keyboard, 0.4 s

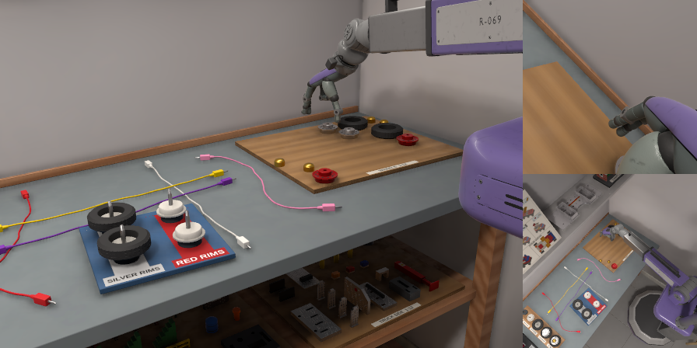R 141 363 1310, 0 100 -1, -65 0 76, 93, tips 15 -7 122, 24 101 120, 7 102 123, -8 31 78, -19 32 70. Base. Camera 447, -1 37 93, 100 3 0

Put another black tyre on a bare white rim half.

> d61 f6 w70 e3
